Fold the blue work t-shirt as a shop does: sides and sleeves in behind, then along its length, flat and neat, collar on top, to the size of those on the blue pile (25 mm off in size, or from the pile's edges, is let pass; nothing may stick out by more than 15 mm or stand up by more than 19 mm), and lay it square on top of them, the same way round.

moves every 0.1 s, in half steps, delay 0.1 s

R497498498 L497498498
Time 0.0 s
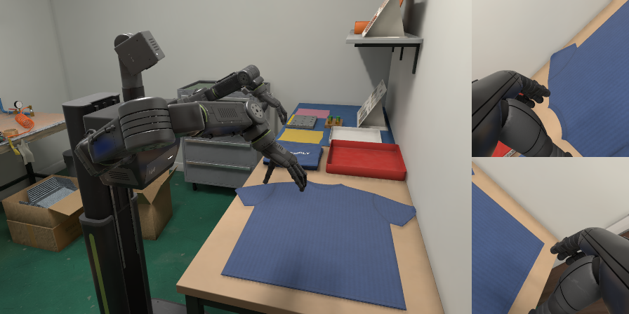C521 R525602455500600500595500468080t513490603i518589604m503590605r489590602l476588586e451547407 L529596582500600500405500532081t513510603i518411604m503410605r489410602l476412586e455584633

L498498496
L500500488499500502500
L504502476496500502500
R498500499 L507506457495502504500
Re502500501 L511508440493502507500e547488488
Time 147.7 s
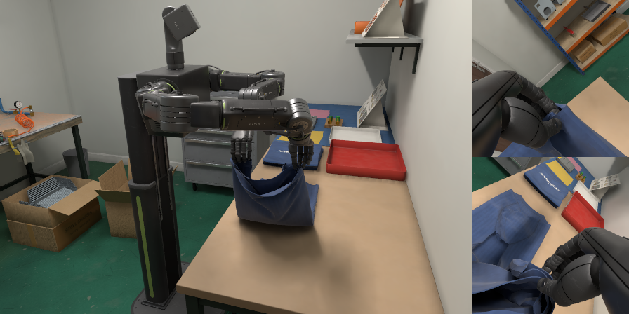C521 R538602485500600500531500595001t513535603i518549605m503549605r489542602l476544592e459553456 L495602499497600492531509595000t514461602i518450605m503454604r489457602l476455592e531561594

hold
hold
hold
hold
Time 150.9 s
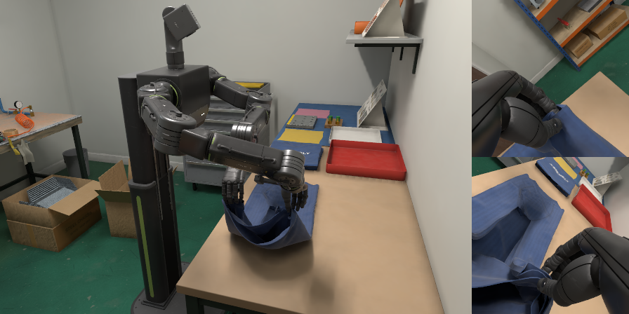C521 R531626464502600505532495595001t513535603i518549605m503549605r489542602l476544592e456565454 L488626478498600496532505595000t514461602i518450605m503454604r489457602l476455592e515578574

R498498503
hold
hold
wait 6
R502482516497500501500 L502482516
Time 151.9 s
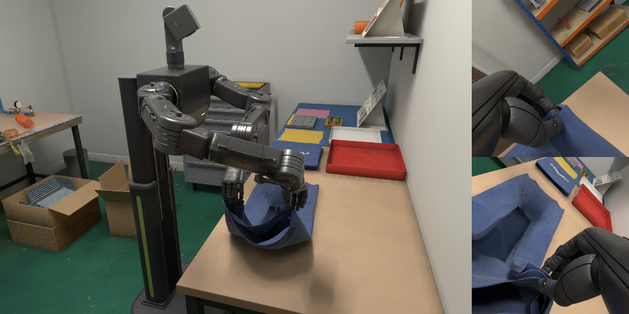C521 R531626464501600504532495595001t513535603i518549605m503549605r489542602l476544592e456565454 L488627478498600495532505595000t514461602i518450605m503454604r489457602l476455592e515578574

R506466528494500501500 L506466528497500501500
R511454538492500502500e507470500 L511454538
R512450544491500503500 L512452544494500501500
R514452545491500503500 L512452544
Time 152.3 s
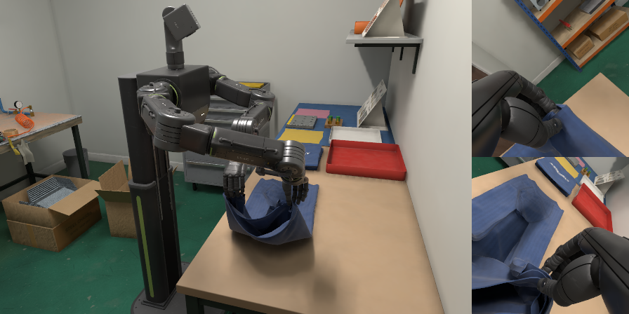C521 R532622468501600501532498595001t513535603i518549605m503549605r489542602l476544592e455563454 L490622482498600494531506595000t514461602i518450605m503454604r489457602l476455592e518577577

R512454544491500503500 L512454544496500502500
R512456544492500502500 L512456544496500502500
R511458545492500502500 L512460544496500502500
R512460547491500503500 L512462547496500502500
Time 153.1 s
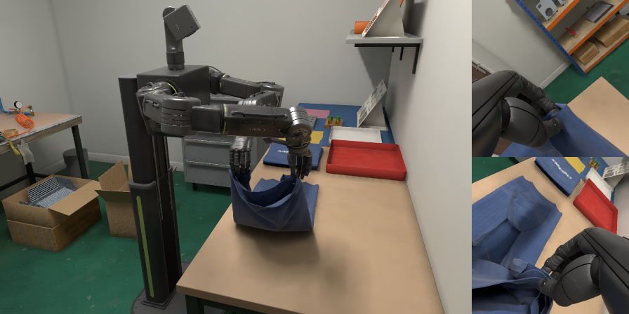C521 R537609482497600491531510594001t513535603i518549605m503549605r489542602l476544592e460555456 L494609496496599488531512594000t514461602i518450605m503454604r489457602l476455592e529572592

R514468552491500503500 L514470552493500503500
R514470555489500502500 L513470554493502503500
R515474553489500502500 L514472552493502503500
R510480540 L510480540
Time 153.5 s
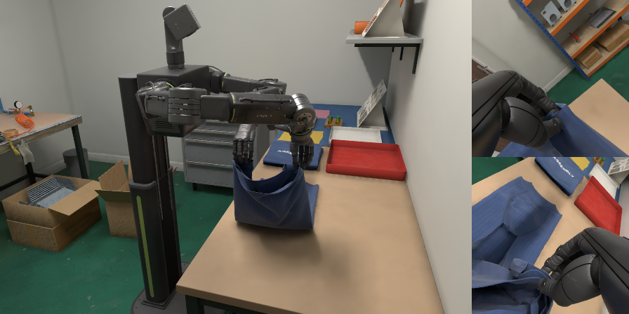C521 R539604490495599485531516594001t513535603i518549605m503549605r489542602l476544592e464550459 L497604504495599484531516594000t514461602i518450605m503454604r489457602l476455592e533571601

hold
hold
hold
hold
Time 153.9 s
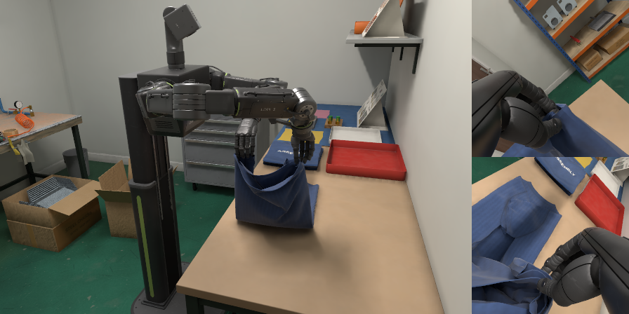C521 R540602493494598483531518593001t513535603i518549605m503549605r489542602l476544592e466548461 L498602508494598483531518593000t514461602i518450605m503454604r489457602l476455592e534570606

hold
hold
hold
hold
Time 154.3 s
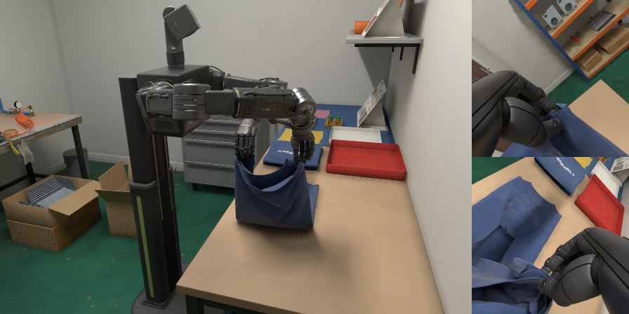C521 R540602493495598483531518593001t513535603i518549605m503549605r489542602l476544592e466548461 L498602507494598483531518593000t514461602i518450605m503454604r489457602l476455592e534570606

B500504500
B500515500
B500530500
B500544500
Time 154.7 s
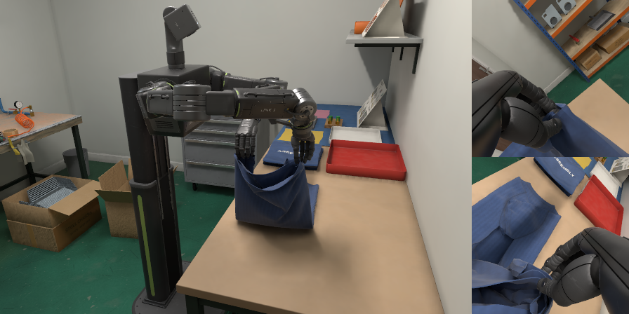C521 R541602495495599484531517593001t513535603i518549605m503549605r489542602l476544592e467548463 L498602509494599484531517593000t514461602i518450605m503454604r489457602l476455592e535570608

B500554500
B500560500
B500562499
B500558499
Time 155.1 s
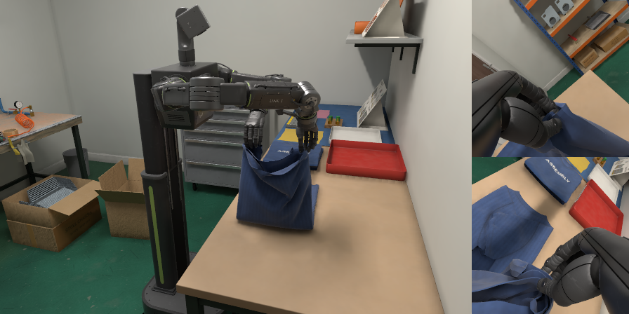C521 R549602519494598483531518593001t513535603i518549605m503549605r489542602l476544592e474547483 L507602534494598483531518593000t514461602i518450605m503454604r489457602l476455592e542571629

B500551499
B500540500
B500526500
B500511500
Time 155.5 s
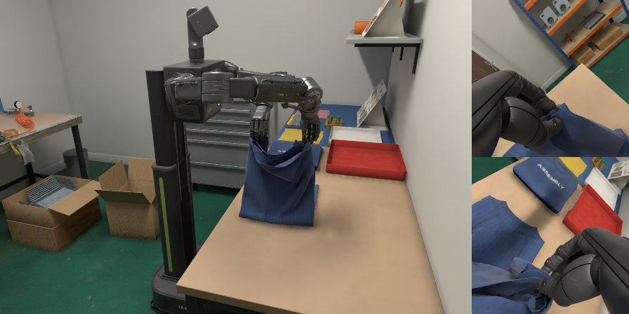C521 R555602538494598483531518593001t513535603i518549605m503549605r489542602l476544592e480548504 L513602552494598483532518593000t514461602i518450605m503454604r489457602l476455592e549570648

hold
hold
hold
hold
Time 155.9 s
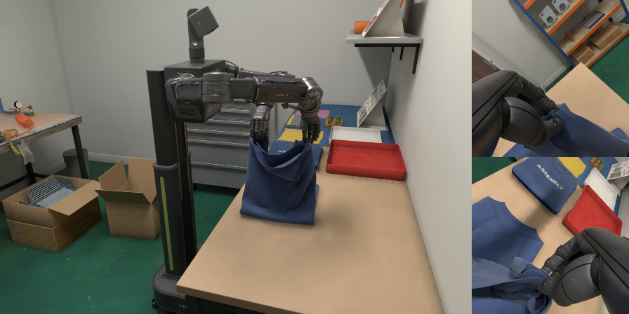C521 R555602537495598483532518593001t513535603i518549605m503549605r489542602l476544592e481548506 L512602552494598483532518593000t514461602i518450605m503454604r489457602l476455592e549570651

hold
hold
hold
hold
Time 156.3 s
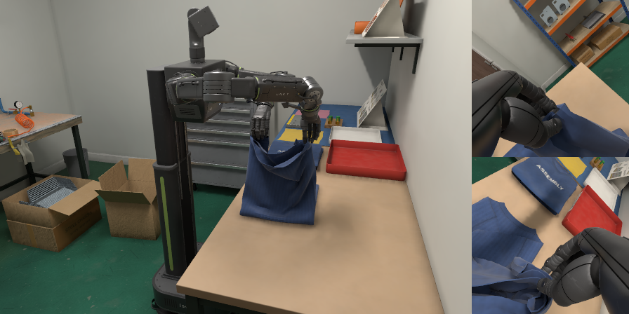C521 R555602539494598483531518593001t513535603i518549605m503549605r489542602l476544592e481548506 L513602553494598483531518593000t514461602i518450605m503454604r489457602l476455592e549570651

hold
hold
hold
hold
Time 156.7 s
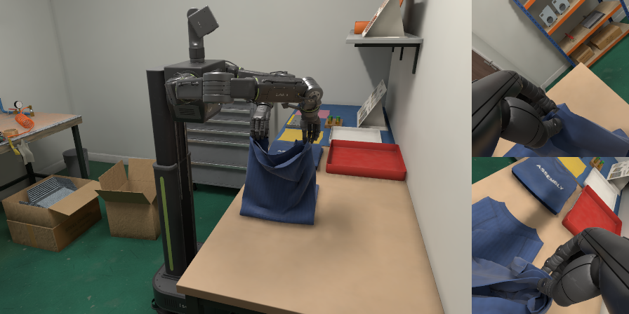C521 R555602538495598483531518593001t513535603i518549605m503549605r489542602l476544592e481548506 L513602553494598483532518593000t514461602i518450605m503454604r489457602l476455592e549570651

hold
hold
hold
hold
R501502513 L501502513
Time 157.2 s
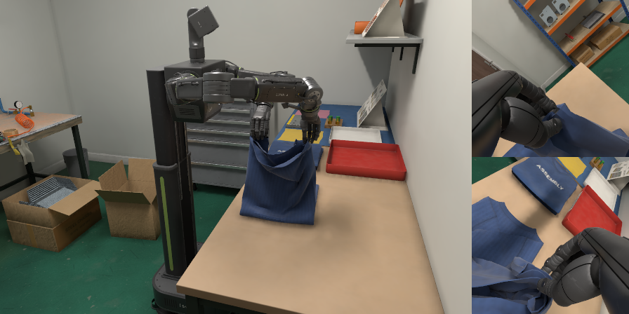C521 R555602538495598483531518593001t513535603i518549605m503549605r489542602l476544592e481548506 L513602553494598483532518593000t514461602i518450605m503454604r489457602l476455592e549570651

R505506522497500501500 L505506522497498501500
R508510532496500502500 L508512532
R511514538494498501500 L508514539494500501500
R512518544494500501500 L512518544494500501500
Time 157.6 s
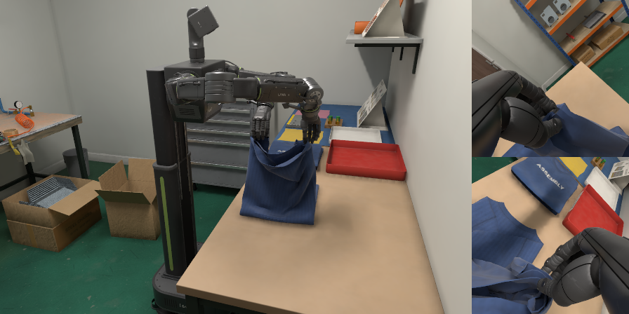C521 R556603541494598482531519593001t513535603i518549605m503549605r489542602l476544592e483548507 L514603556494598482531519593000t514461602i518450605m503454604r489457602l476455592e550571654

R511520548494500501500 L512522547494500501500
R513524549494500501500 L513526549496500502500
R514528552494500501500 L514528552496500502500
R516532556494500501500e541504532 L514532555493500503500
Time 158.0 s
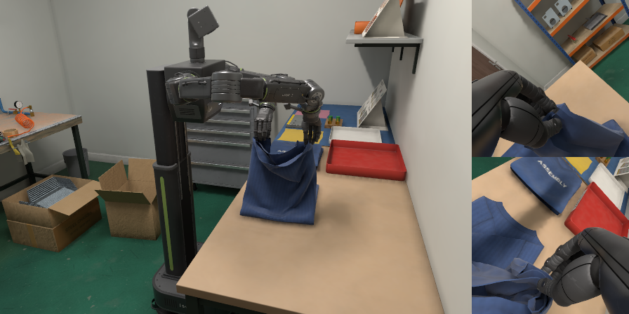C521 R558607548493597479531522592001t513535603i518549605m503549605r489542602l476544592e487548510 L516607563493598479531522593000t514461602i518450605m503454604r489457602l476455592e551575662

R516536556493500503500e543504536 L515536558493500503500
R516540559492500502500e547504541 L515540558493500503500
R516544559492500502500 L516544559493500503500
R516546559492500502500 L515548558492500502500
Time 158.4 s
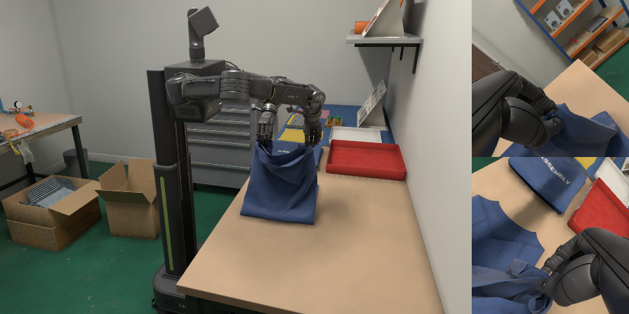C521 R561613557491596475530527591001t513535603i518549605m503549605r489542602l476544592e494549515 L519613571492597475530526592000t514461602i518450605m503454604r489457602l476455592e550580673

R516550556492500502500 L516552556492500502500
R514554555492500502500 L514556555493502503500
R514558552 L514560552493502503500
R513560549492500502500 L513562549493500503500
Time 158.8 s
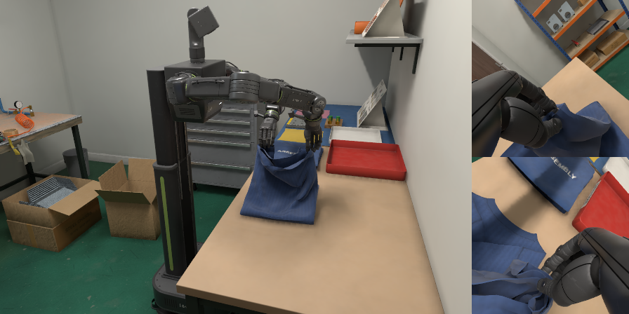C521 R564622566490595470530531590001t513535603i518549605m503549605r489542602l476544592e501551522 L522622580490595471530531590000t514461602i518450605m503454604r489457602l476455592e548585685

R512562547492500502500e538528551 L512564547492500502500e476520554
R512564544492500502500e537528553 L510564543492500502500e478518548
R510564540492500502500 L510566540492500502500
R509566537 L509566537493500503500
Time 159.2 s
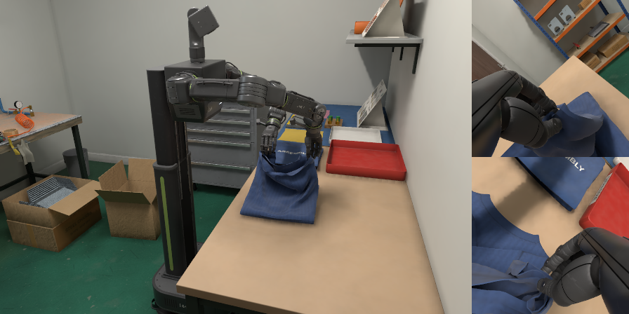C521 R567632574488593466530536589001t513535603i518549605m503548605r489542602l476544592e507556530 L524632588489594466530535589000t514461602i518450605m503454604r489457602l476455592e544588694

R507564533493500500500 L509566534493500503500
R506564530493500500500 L506566530493500503500
R505564525492498502500 L505564525493500503500
R503562521493500503500 L503562521494498501500
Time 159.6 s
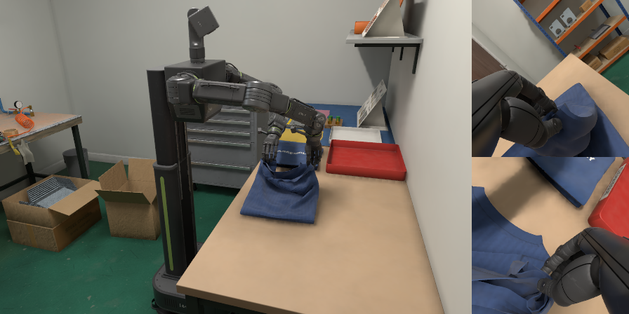C521 R568643579488592463529539587001t513535603i518549605m503548605r489542602l476544592e511562537 L526643593487592463529540587000t514461602i518450605m503454604r489457602l476455592e540593700

R502560518493500503500 L502560518494498501500
R502556516494500501500 L502556516494500501500
R501552513494500501500 L501554513494500501500
R501548510496500499500 L501548510494500501500
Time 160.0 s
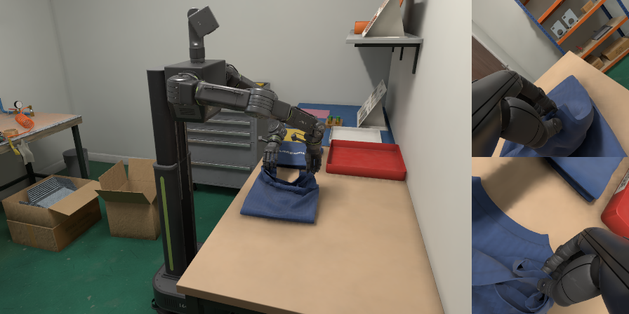C521 R569653582486590459528543586001t513535603i518549605m503548605r489542602l476544592e514569544 L526653596486590459528543586000t514461602i518450605m503454604r489457602l476455592e534600703

R500544507496500499500 L500544507494500501500
R498538506496500499500 L499540504
R498532503 L498534503496500499500
R499520502497500501500
